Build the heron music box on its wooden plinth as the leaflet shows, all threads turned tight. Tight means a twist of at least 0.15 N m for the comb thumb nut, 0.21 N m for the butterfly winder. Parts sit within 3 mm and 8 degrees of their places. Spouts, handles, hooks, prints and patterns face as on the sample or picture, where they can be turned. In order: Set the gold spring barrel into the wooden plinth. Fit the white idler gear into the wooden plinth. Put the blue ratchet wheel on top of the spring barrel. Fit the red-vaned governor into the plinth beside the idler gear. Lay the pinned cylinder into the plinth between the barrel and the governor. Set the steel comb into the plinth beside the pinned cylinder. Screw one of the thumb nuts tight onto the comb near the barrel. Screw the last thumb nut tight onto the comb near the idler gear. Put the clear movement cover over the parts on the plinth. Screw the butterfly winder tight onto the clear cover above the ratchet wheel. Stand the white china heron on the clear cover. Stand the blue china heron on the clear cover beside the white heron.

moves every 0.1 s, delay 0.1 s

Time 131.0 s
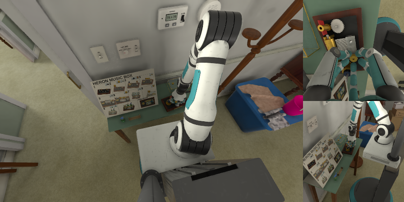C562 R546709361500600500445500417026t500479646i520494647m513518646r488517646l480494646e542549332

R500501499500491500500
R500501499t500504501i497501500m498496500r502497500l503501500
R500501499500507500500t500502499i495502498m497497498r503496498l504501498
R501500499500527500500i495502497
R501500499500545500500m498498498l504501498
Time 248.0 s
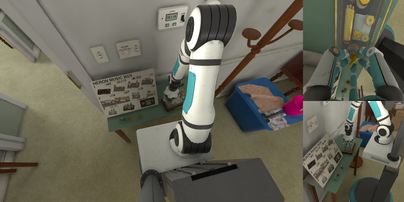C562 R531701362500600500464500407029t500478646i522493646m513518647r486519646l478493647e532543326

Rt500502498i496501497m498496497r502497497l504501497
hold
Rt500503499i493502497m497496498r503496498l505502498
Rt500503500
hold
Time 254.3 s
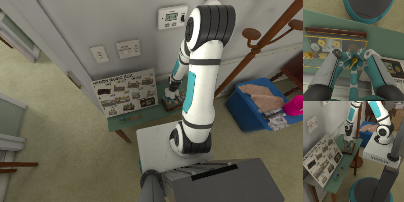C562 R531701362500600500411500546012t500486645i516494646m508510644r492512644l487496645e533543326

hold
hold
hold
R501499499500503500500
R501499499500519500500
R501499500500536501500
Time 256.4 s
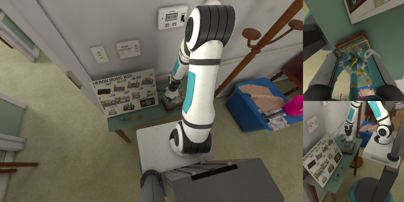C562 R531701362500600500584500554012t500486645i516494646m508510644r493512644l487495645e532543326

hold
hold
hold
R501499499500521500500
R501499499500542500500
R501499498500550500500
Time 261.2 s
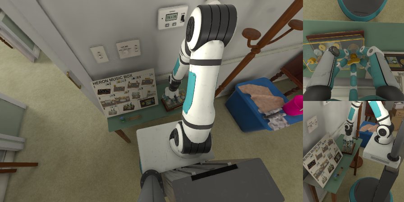C562 R531701362500600500414500551033t500475647i524492646m515520646r485520647l476492647e533543325

R500499499500447500500
R500499499500447500500
R501499499500448500500
R501500499500448500500
R501500499500448500500
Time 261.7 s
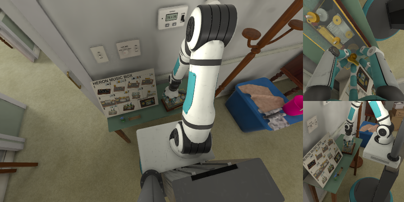C562 R531700362500600500410500456033t500475647i524492646m515520646r485520647l476492647e533543325

R500499500501448500500
R500499500501448500500
R501499499500462500500
R501499499500483500500
R501499499500496500500
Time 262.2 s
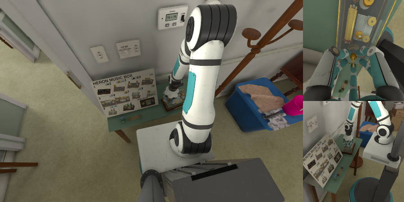C562 R531700362500600500471500404033t500475647i524492646m515520646r485520647l476492647e533543325

Rt500501500l501500500
Rt500504500i497501500m498497500r502497500l504501500
R501500499t500508500i494502500m496495500r504494500l507502500
Rt500508500i491503500m494492500r506492500l510503500
Ri490503500m497496500r501498500l506502500
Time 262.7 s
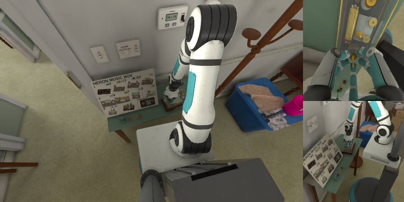C562 R531700362500600500472500404028t500479647i522493646m513518647r487518647l479493647e533543325

R500500500t500505500i495502500m497496500r499501499l506502499
Rt500502499i499500499m499499499r503497498l502501499
Rt500503498i497501497m497496497r506492496l505502497
R501499499r506492497
Rt500503498l504501498
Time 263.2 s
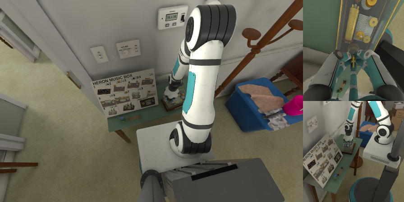C562 R531701362500600500472500404016t500485646i514496645m508511645r489516647l488496646e532543326

Rt500503499
R501500499
Rm499499500
R502500500500511500500
R502500500500529500500m498498500l503502499
R502500499500541501500m498498499
R501499499500545501500i497500500
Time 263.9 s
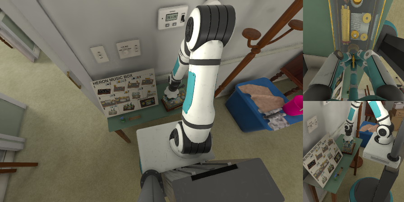C562 R531701362500600500454500411013t500486646i514496645m507510645r490515647l488496645e533543326

R501499499500546500500m499497498l503501498
R502500499500546500500
R502500499500545500500i498501499r502494497
R502499499500545500500
R501499499500545500500
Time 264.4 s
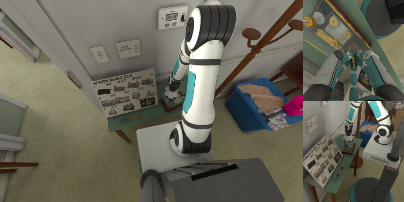C562 R531701362500600500402500483013t500486646i513496645m507510645r490515647l489497645e533543326

R501500498500545500500
R501499498500534500500
R501499498500516500500m496498498r501493498l503499499
Rt500503498i497501498m497499499r504495497l503500499
hold
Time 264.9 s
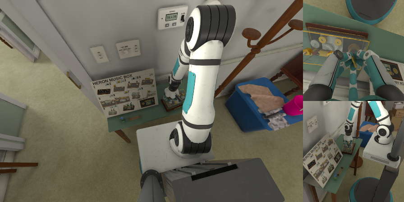C562 R531701363500600500407500537012t500486646i514495646m509510645r490512646l489497645e532543326

hold
R500499497500512500500
R500499497500531500500
R500499497500543501500
R500499497499547501500
R499500497499548500500
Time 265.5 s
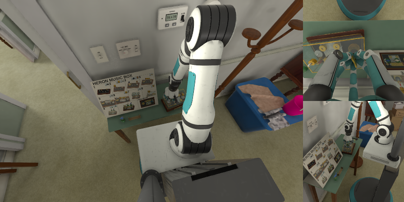C563 R531701363500600501427499569013t500485646i514495646m510510645r492511645l490497645e532543326

R498500497500548500500
R498499498500548500500
R499499499500548500500
R499499500500548500500
R501498501500547500500i499501500
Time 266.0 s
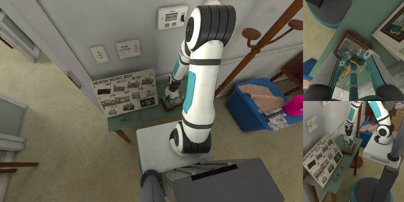C562 R531701362500600500506500600014t500484647i514495645m513511647r493510644l491497644e533543326

R502498501500547500500
R502498501500547500500i501503500m487501497r501497499l504498498
R502498499500536500500i498502498m489499497r501498499l504499498
R501498499501517500500i497502498m495495497
Rm498497499r500499500l503498499
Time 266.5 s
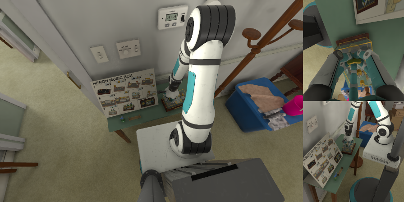C562 R531701362500600500576500564010t500487646i515494646m508511646r494510644l488499646e533543326

Ri496504498m498498499
Ri496505498
Rm498498498r500498499l505498498
Rt500502499i497503498l503498498
R500498500t500501500i499501500m500499500r500499500l501499500
R499498501t500499500i501500500m501500500r500501500l499500500
R499497501i501500500m501501500r499501500
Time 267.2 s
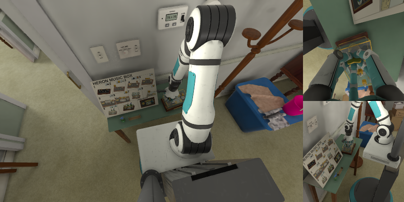C562 R531701362500600500579500562011t500486646i514493646m508511646r493511645l486499646e532543326

Rt500499500i502499500r499501500l500499500
Rt500499500i502499500m501501500r499501500l500499499
R500498499t500496500i504499500m502503500r498503500l498498499
R500496499t500493500i507499500m505506500r495506500l493494499
R501495499t500489500i510498500m507509500r492509501l488492499
R501494499t500490501i510498501m507509501r492509502l487490500
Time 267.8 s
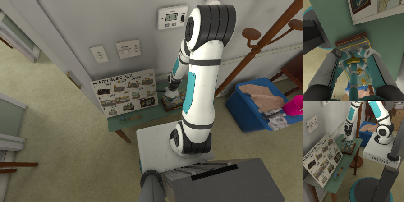C562 R531700363500600500579500562019t500482646i518492646m510514646r491514645l481499646e532543325

R500494499i506499501l489491500
R500494499l497498501
R501496499500497500500l501501501
R501498499500487500500t500499500l503502501
R501499499500480500500
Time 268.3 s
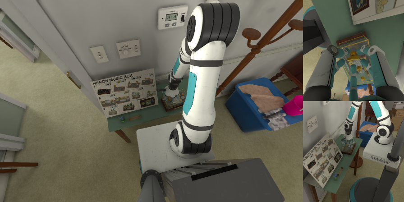C562 R531698363500600500578500563041t500472647i527491647m517523647r483523647l470490646e532541323

R501499499500486500500
R501499499500495500500l501501500
hold
Rt500503500i498501500m498498500r501498500l503501500
Rt500506500i495502500m497496500r503496500l505502500
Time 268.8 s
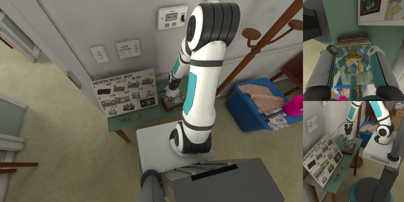C562 R531698363500600500564500577041t500471647i527491647m517523647r483523647l472491647e532541323

Rm497496500r503496500l505502500
Rt500506500i495502500m497496500r503496500l506502500
Rt500506500i495502500m497496500r503495500l506502500
Rt500506500i495502500m497496500r503495500l506502500
Rt500506500i494502500m497496500r503495500l506502500
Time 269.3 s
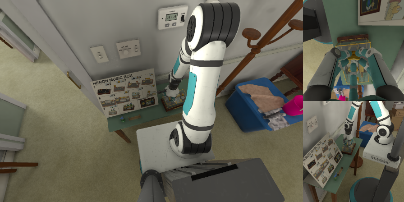C562 R531698363500600500564500577026t500480647i520493647m513518647r487517647l480494647e532541323

Rt500506499i494502499m499499499r504495499l502500499
Rt500506500i494502500r504495500
Rt500505500i494502500r504496500
Rt500499500i495502500r503496500
Rt500499499i494502499r504495499
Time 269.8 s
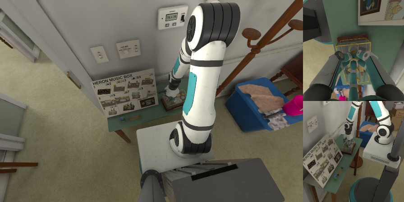C562 R531698363500600500564500577015t500487648i513496648m512517646r492511647l481495647e532541323

Ri499501499r504495499
Rm501500500r504495501
Rr503495502
Rt500512493i480507488m490485491r510486488l518505490
Rt500523485i467511474m482474479r518475471l531509478
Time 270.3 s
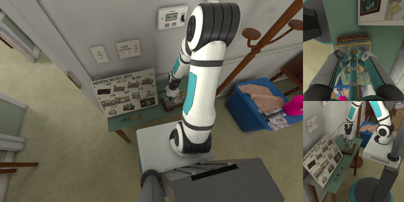C562 R531698363500600500564500577012t500486647i512496647m512517646r496506649l481495647e532541323

Ri467511474
Rt500521486i468511473m487479482r517476472l526506481
R501499499r517476474l525505481
R501499499500504500500i468511472m488479482
R501499500500521500500t500520486i467511472r517475473l526505480
R501499500500538500500t500520485i466512470m487478481r518475472l527505479
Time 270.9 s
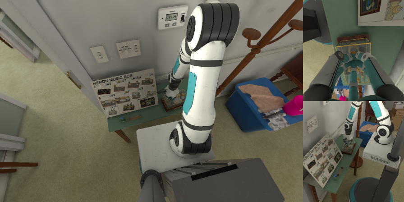C562 R531698363500600500566500575003t500490645i509497646m505511642r497505646l488499643e532541323

R501499500500545500500t500523482i464514465m485476477r519472467l530505475
R501499500500542500500t500525480i462516461m482475474r520470464l533503472
R501499500500526500500r519470465
R501499500500510500500t500525480i461518460m481475473r520469462l533500472
hold
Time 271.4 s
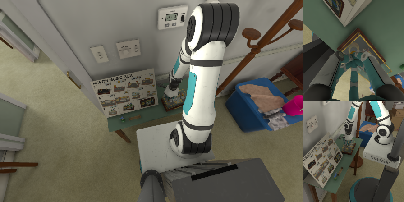C562 R531698363500600500597500522001t500491644i509493646m508509642r499505645l488504642e532541324

Ri461519459l533498472
Rt500518487i469514474m484482483r515476476l525501482
Rt500506497i490505494m495495496r505492494l508500496
Rt500499500i500501500m500501500r499500500l499500500
R501499501500501499500i500500499r499500500
Ri500500499r499500499l500499499
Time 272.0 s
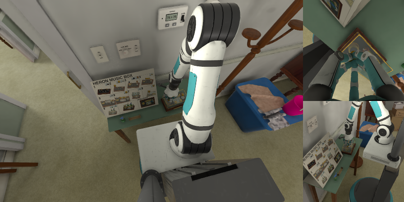C562 R531698363499600500598501519005t500489645i510492647m510508643r499507646l487505643e533541323

Rt500501498i500501499m499501499
Rt500499498i502500499m500502499r498501499l499497499
Rt500494499i509500499m503508501r493506500l493494501
Rt500490501i516500499m506513503r488512501l486488503
Rt500488502i520499499m508515504r487514502l481485504
